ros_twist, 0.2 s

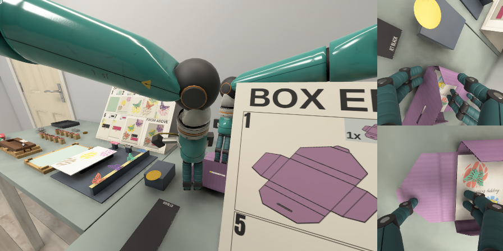R 588 -175 20, -2 3 -100, -86 51 3, 89, tips 0 -53 146, 12 54 147, -12 53 147. L 489 -45 50, 43 -4 -90, 90 -9 43, 66, tips 0 42 141, 12 -41 142, -12 -41 142. Base. Camera 200 -9 262, 95 -9 -30, -10 -100 0

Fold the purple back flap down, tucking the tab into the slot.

right_twist: {linear: {x: -0.004, y: 0.005, z: 0.016}, angular: {x: 0.05, y: 0.14, z: 0.04}}
right_gripper: {position: 0.089}
right_thumb: {thumb_x: 0.000, thumb_y: -0.032, thumb_z: 0.001}
right_index: {index_x: 0.000, index_y: 0.025, index_z: -0.003}
right_middle: {middle_x: 0.000, middle_y: 0.025, middle_z: -0.003}
left_twist: {linear: {x: -0.021, y: 0.017, z: 0.027}, angular: {x: 0.00, y: 0.00, z: 0.00}}
left_gripper: {position: 0.066}
left_thumb: {thumb_x: 0.000, thumb_y: 0.000, thumb_z: 0.000}
left_index: {index_x: 0.000, index_y: 0.000, index_z: 0.000}
left_middle: {middle_x: 0.000, middle_y: 0.000, middle_z: 0.000}
cmd_vel: {linear: {x: 0.000, y: 0.000}, angular: {z: 0.00}}
